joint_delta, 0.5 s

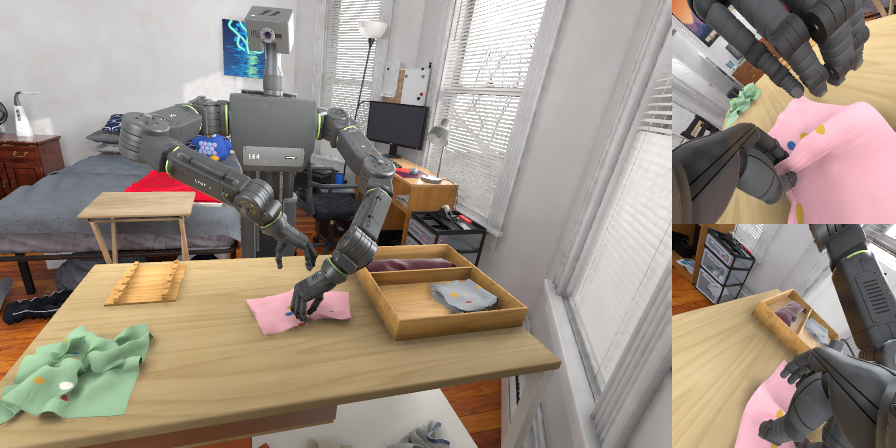R joints 87 25 -108 90 110 -38 -39, 488 21 87, 0 0 -100, 0 100 0, 56, tips 13 5 104, 18 73 105, 3 74 105, -11 74 102, -23 74 92. L joints 69 16 -90 47 118 -56 -75, 591 37 13, 1 -3 -100, 0 100 -3, 2, tips 14 -32 102, 18 -46 104, 4 -47 105, -10 -44 102, -24 -45 92. Torso joints 730. Base. Camera 1227 -99 499, -89 27 -37, 25 96 8

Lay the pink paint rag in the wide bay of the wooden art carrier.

R499499501498501499499501t500500500i500500500m500500500r500500500l500501500 L499498500497499500499502t499503502i500502501m500504501r500503500l501503500 B500500500
